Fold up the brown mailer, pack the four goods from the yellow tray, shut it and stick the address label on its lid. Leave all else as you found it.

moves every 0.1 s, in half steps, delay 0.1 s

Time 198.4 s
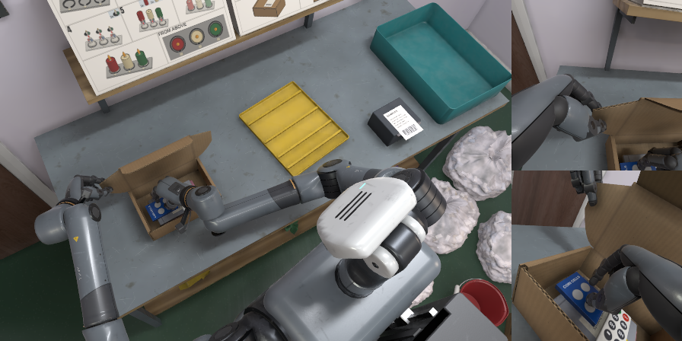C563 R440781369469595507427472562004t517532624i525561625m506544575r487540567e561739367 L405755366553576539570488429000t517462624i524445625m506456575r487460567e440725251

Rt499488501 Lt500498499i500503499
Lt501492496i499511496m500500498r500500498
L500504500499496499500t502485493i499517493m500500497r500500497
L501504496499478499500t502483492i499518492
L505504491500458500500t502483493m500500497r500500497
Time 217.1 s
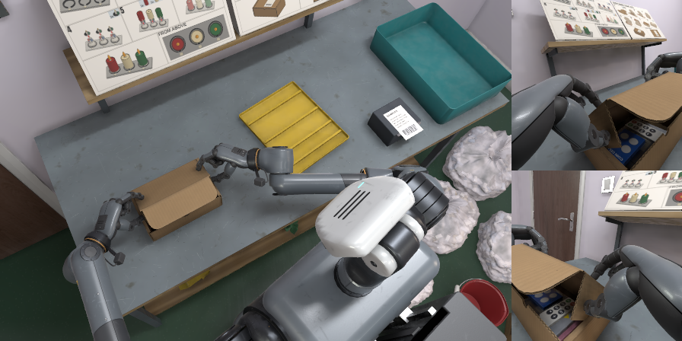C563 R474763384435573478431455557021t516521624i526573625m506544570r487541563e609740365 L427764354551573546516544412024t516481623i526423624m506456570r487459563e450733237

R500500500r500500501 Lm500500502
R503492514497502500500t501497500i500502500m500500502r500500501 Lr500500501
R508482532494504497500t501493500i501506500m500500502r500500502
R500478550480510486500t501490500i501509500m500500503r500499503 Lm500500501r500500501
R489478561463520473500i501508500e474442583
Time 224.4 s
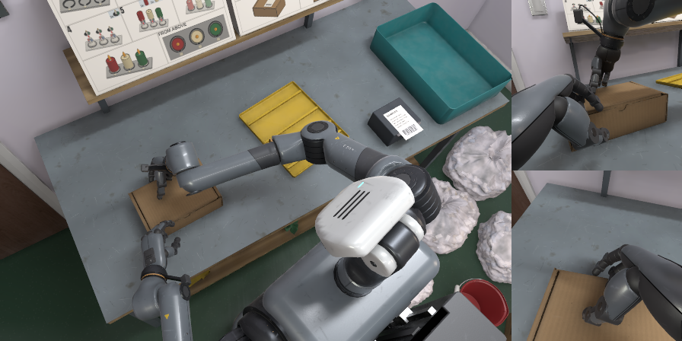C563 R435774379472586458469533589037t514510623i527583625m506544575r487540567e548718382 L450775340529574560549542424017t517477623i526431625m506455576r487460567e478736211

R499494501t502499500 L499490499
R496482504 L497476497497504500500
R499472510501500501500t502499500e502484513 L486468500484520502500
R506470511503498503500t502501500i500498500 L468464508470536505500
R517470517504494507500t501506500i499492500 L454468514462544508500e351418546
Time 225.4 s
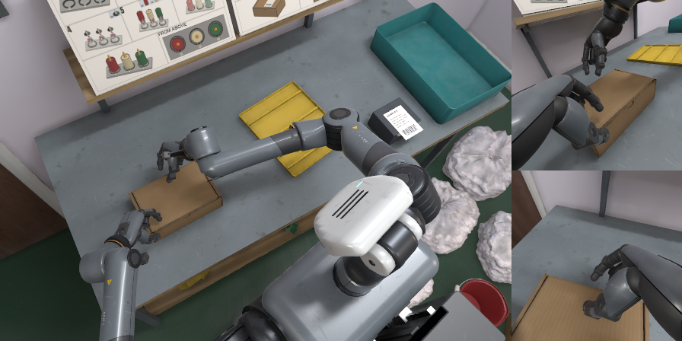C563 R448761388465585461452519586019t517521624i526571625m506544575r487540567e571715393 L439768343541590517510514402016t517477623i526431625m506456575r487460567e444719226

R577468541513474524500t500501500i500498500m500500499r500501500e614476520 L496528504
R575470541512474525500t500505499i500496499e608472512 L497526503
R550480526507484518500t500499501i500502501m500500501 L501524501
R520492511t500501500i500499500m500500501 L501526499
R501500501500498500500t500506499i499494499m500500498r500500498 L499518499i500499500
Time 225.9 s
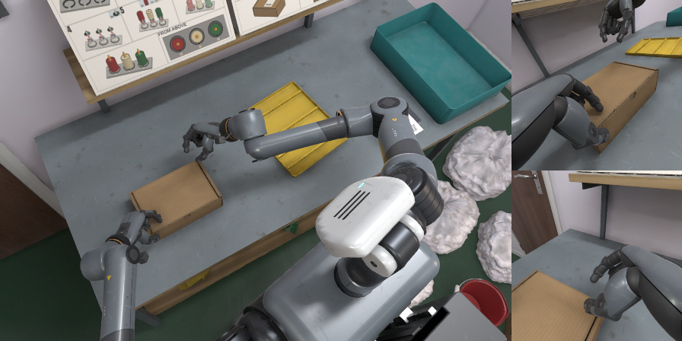C563 R465753397456582463435499576017t517522623i525568625m506544575r487541567e593710396 L438775344540590517510514401016t517477623i525432625m506456575r487460567e445722228

Rt500502500i500501500m500501500r500499500 L497514497
Rm500501500
R497502503m500500501
hold
Rt500499500
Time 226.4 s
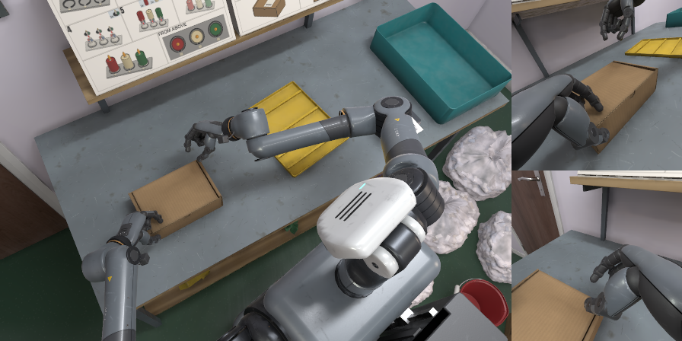C563 R465753397457582463434499575016t517524624i525569625m506544575r487540567e592709396 L438775344540590518510515402016t517477623i525431625m506456575r487460567e445722228

R496502502 Li500499501
R494504503 Li500499501
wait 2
Li500498500
hold
E494500
Li500498501 E474500
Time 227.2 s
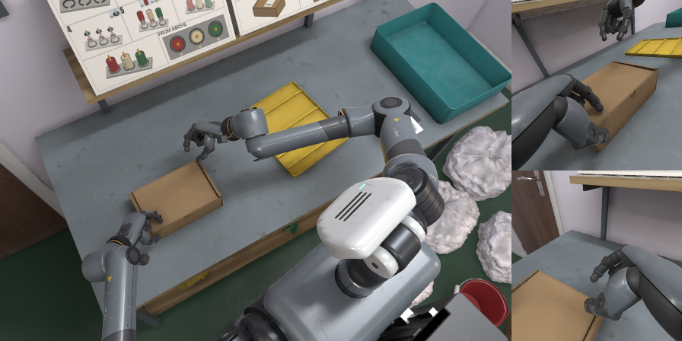C563 R464754397457582463434500575016t517524623i525569625m506544575r487540567e592710396 L438775344540590518510515402016t517477623i526431624m506456575r487460567e445722228

E442500
E411500
E392500
E393500
E414500
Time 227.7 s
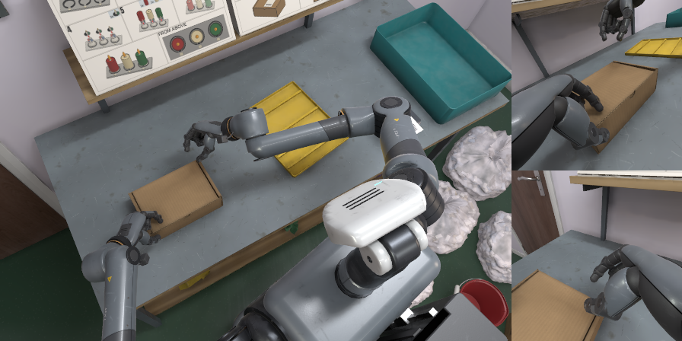C563 R464754397457582463434500575016t517524623i525569625m506544575r487540567e592710396 L438775344540590518510515402016t517477623i525431625m506456575r487460567e445722228

E447500
hold
hold
hold
hold
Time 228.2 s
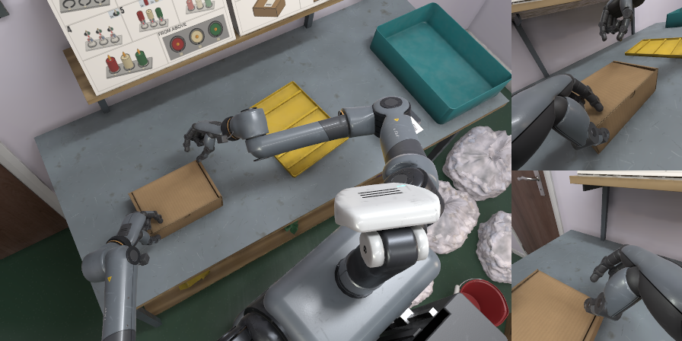C563 R464754397457582463434500575016t517524623i525569625m506544575r487540567e592710396 L438775344540590518510515402016t517477623i526431625m506456575r487460567e445722228

Li500497501
hold
R510502503500502500500 L498510500
R561502510501508504500t501505499i500496499r500501499 L498492500
R613502517505512507500t500502500i500498500r500501500 L496472499t500498500i500501500
R637500518507514509500t500505499i499496499 L490450499498502500500t501496500i500506499m500500499
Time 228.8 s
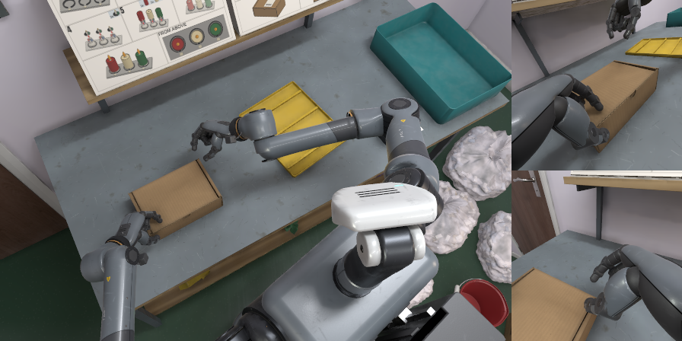C563 R477754399453582467438497579013t517526623i525566624m506544575r487540566e605709393 L437773344541590517510514402017t517477623i526429626m506456575r487460567e444721227

R641498517507516509500t500508498i499492498m500500497r500500497e632462447 L480440495500506500500t501492498i499511497m500500497r500500497
R635500516505514509500t500501500i500499500m500499500r500499500e623452438 L464440495500510502500t500501500i500502500m500500501r500501500
R625502515505514509500t500497501i500503501m500500501e610444434 L452444498500514502500t500499500i500501500m500500501r500500501
R613504513505512507500r500500502e587440439 L461460505501518504500t499502501
R599504511505510507500e570444443 L476476513501522506500t500493499i499507498m500500499r500499499
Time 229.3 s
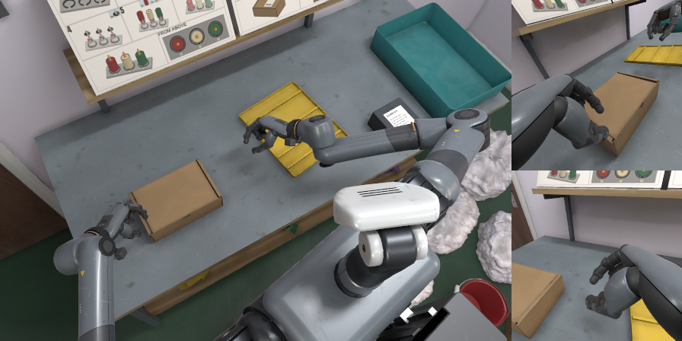C563 R512754403443579479450487586012t517527623i525566625m506544575r487540566e636696377 L429758343540591513499515401011t517473623i525435625m506456575r487460567e439715230

R593502510503510506500e561460437 L484484516501524508500t500497500i500501500m500499500r500499500
R592502508503510506500e559484423 L489490521502526512500t501495499i500505499m500500499r500500499
R593502511503510506500 L495498524502528514500t500501501i500497501m500500501r500501501
R597504513505510505500 L499502526502528514500t500497499i500503499m500501500r500501500
R613504515507512507500 L498504530504534517500t499502501i500497501m500500501r500500501
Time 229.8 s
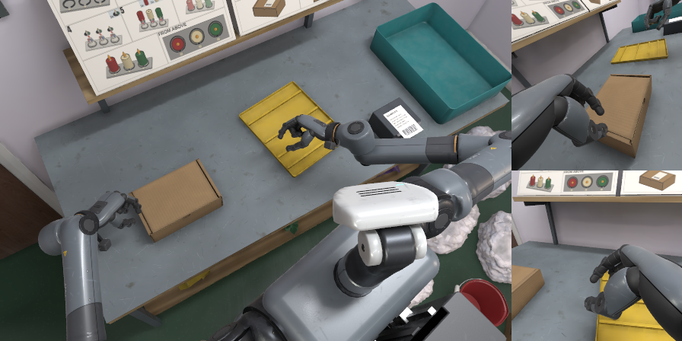C563 R536754406437577487459481589013t517526623i525567625m506544575r487540567e652693355 L426756348533594505473515405005t517469623i525439624m506456575r487460567e435715242

R633502518507514509500 L497504536505542521500
R641502517507516507500 L497504538503544523500t500502501
R641504517507516507500 L497504538503544523500
R639504517507516509500 L497504538505544523500
R639504517507516509500e481530399 L497504538505544523500
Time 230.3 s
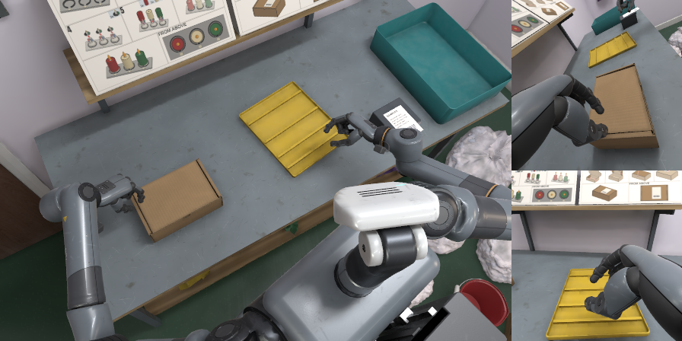C563 R572754411431572501473472592013t517526623i525567625m506544575r487540567e657701317 L424758358514599500434509425007t517470624i525437625m506456575r487460567e433714261

R639504515507516509500e478526422 L497504538503542521500
R639504515507516509500e479522445 L497504534503540521500
R637504514507514509500e483520463 L499502522502524512500
R637504514507514509500e485520478 L499500508501508504500
R633502514505514509500e489520492
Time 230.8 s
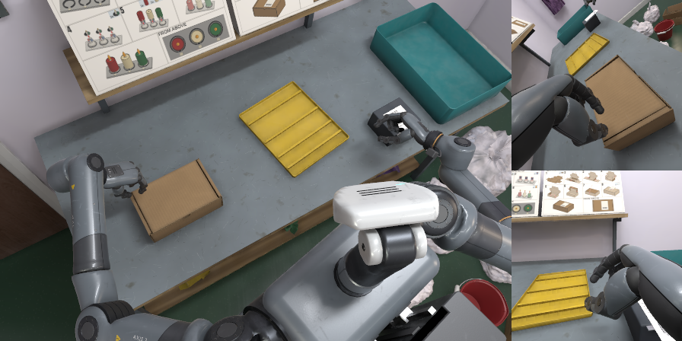C563 R610754416426565516489465593013t517526623i525567625m506544575r487540567e651707303 L424759366501600500416501446007t517470624i525437625m506456575r487460567e433712274

R633502514505516509500e494518503
R631506516507516509500
R623514516507514507500
R586542520503508504500
R541566522502504502500
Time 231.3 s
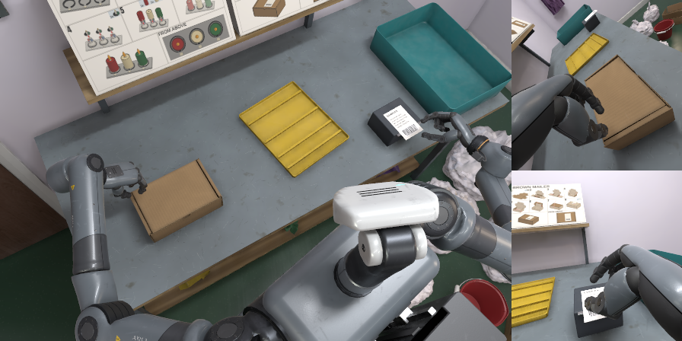C563 R642758420424559528503459591013t517526623i525567625m506544575r487540567e650713309 L424759365501600501416501446007t517470624i525437625m506456575r487460567e433712273

R514550516
hold
hold
hold
hold
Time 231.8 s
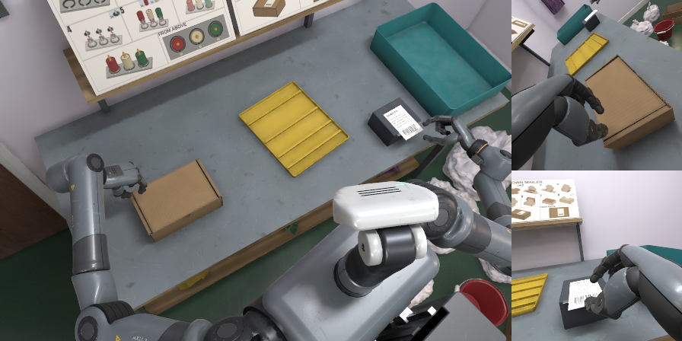C563 R644764422424558529504459591013t517526623i525567625m506544575r487540567e649716313 L423759365501600501416501446007t517470624i525437625m506456575r487460567e433712273

hold
R502500500
hold
R502500498
hold
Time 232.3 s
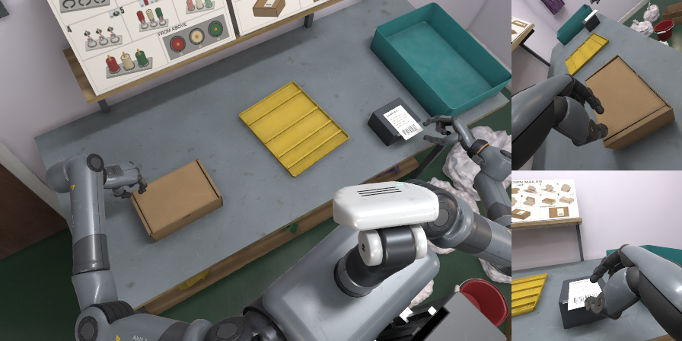C563 R644764422424558529504459591013t517526623i525567625m506544575r487540567e649716313 L423759365501600501416501446007t517470624i525437625m506456575r487460567e433712273

hold
hold
R508526503500498500500
R511550506
R502548514500498500500
R487532520
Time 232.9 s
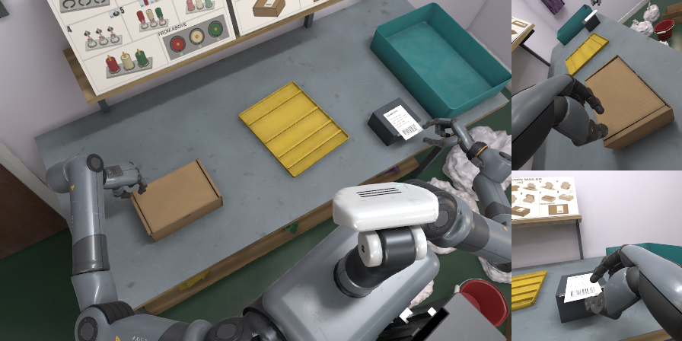C563 R646771423424558529503459591013t517526623i525567625m506544575r487540567e648720318 L423759365501600501416501446007t517470624i525437625m506456575r487460567e433712273

R474516525
R470504526t500503500i500498500
R479500521t500506500i500496500
R490500513i500496500
R497500506t500505500i500495500
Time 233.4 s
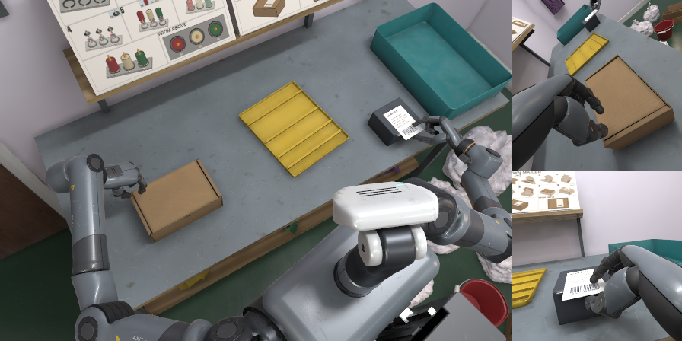C563 R640774429424558528502459591009t517529624i525564625m506544575r487540567e646722322 L423759365501600501416501446007t517470624i525437625m506456575r487460567e433712273

R500496500t500504500i500495500
Rt500504500i500495500
R500496500t500504500i500495500
R500496500t500504500i500495500
R500496500t500505500i500495500
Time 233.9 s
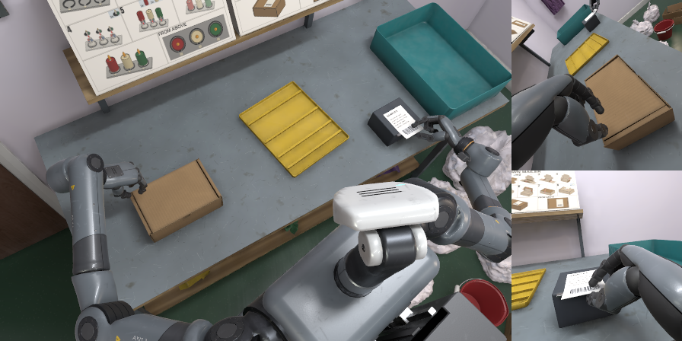C563 R640773430424559528502459591000t517534624i524558625m506544575r487540567e647722322 L423759365501600501416501446007t517470624i525437625m506456575r487460567e433712273

R500496500t500505500i500494500
R500496502t500506500i500500499
R500498502t500506499i500498499
Rt500507497i499493497m500500499r500500499
Rt500511496i499488496m500500497r500500497
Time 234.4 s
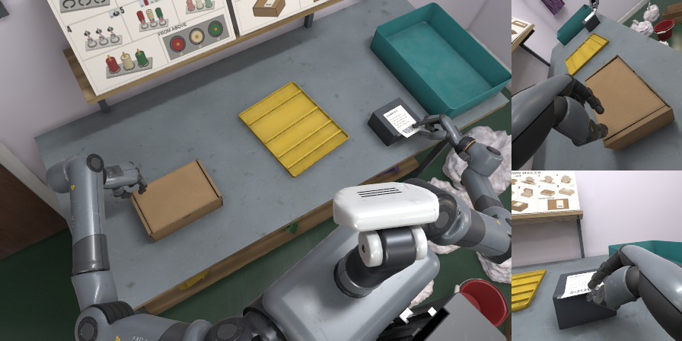C563 R640772429424559528502459591000t517537625i524555625m506544575r487540567e647722321 L423759365501600501416501446007t517470624i525437625m506456575r487460567e433712273

Rt501513495i499485494
R500498500t502509497i499488496m500500497r500500497
R497484504t503510496i499488495m500500497r500500497
R495466507m500500497r500500497
R495454509t503510497m500500497r500500497
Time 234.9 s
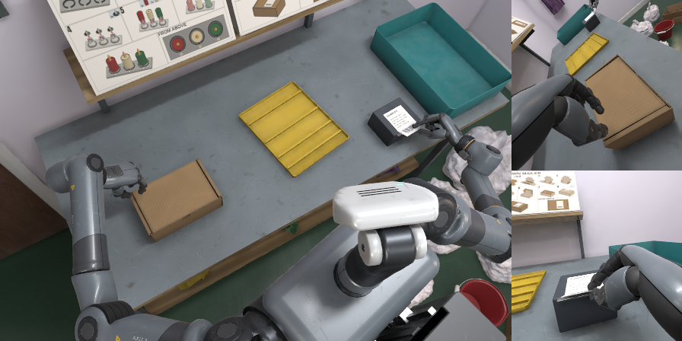C563 R639770431424558528502459591000t516541623i524550624m506544571r487540562e648720321 L423759365501600500416501446007t517470624i525437625m506456575r487460567e433712273

R495444509t503507498i500493497m500500497r500500497
R497434508t503505499i500495498m500500497
R495426505t503503499i500497498m500500497r500501498e516468484
R486426500t503504499i500496498e513468478
R471430494r500502499e510468469
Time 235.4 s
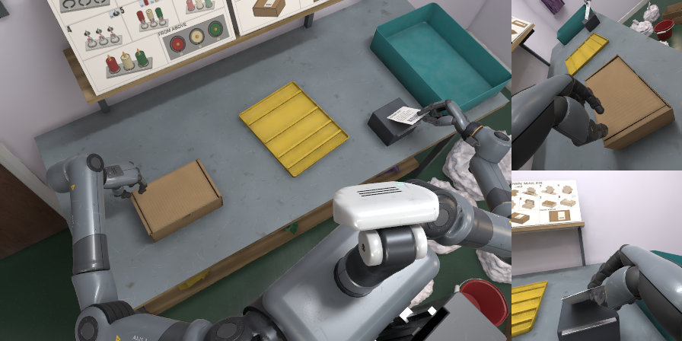C563 R638753433424559528502459591000t516541623i524551624m506544566r487541558e652711316 L424759365501600500416501446007t517470624i525437625m506456575r487460567e433712273

R444446484t502505499i499493498m500501499e505478462
R417462475t503506498i500492497m500501498r500501499e496488453
R394480466t503508497i499490496e489498448
R378490462t503509497i499490496e485506450
R372494459500500500500t503511496i499489495e482510455
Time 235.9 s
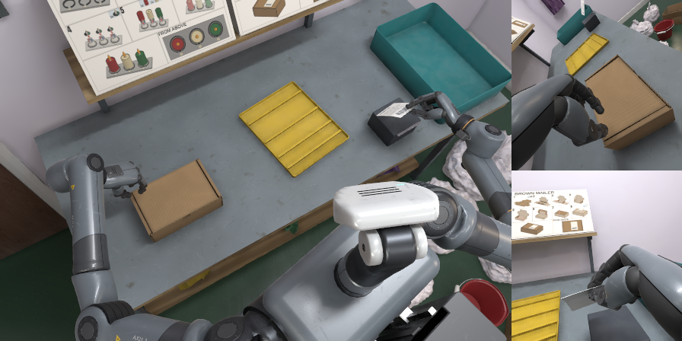C563 R617742426424559528502459591000t516541623i524550624m506545564r486543557e651708304 L423759365501600501416501446007t517470624i525437625m506456575r487460567e433712273

R374494459r500500499
R374494459t504511496
R370494458500500502500
R372494459
R372494459500500500500
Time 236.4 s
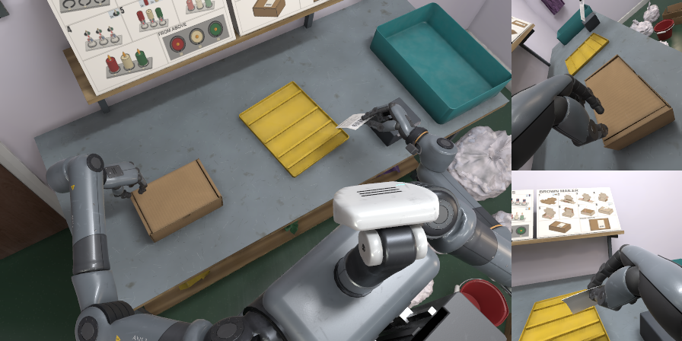C563 R581741415424559528503459591000t516541623i524550624m506545564r486543556e647712297 L423759365501600501416501446007t517470624i525437625m506456575r487460567e433712273

R372494459
R374496459500500500500
R372500459e481550534
R372502459e478558545
R372502459e467566552
